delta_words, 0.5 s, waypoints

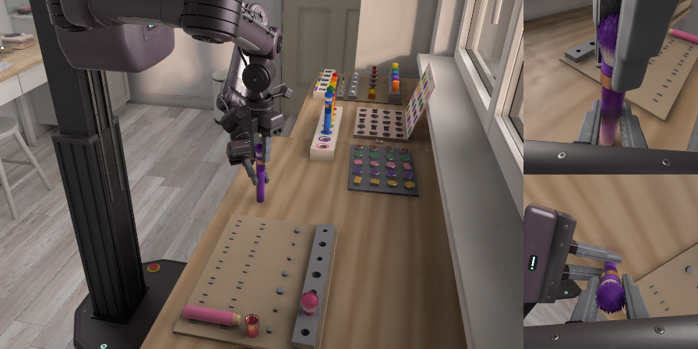R -4 553 1066, 1 100 0, 73 -1 -69, 26. L -5 623 1066, 33 43 -84, -93 0 -37, 20. Base. Camera 692, 0 50 87, 100 0 0

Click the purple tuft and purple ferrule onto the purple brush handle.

R left 1 up 10 away 1 tipleft 1 close 26 L up 1 tipaway 0 close 20 B500500500
